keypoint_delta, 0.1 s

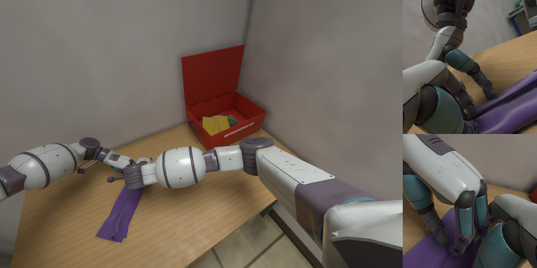R -294 723 414, -14 99 3, -3 -4 100, 88, tips 21 4 153, 30 112 155, 6 112 155. L -337 717 415, 40 92 -5, -91 40 13, 10, tips 21 -43 153, 30 -73 155, 6 -73 155. Base. Head -12 45. Camera 1546, 0 71 71, 100 0 0

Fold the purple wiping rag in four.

R500503500500500504500500495t501504500i500500500m500499500 L500502500495502500503498499t500500500i500500500m500500500 B500500500
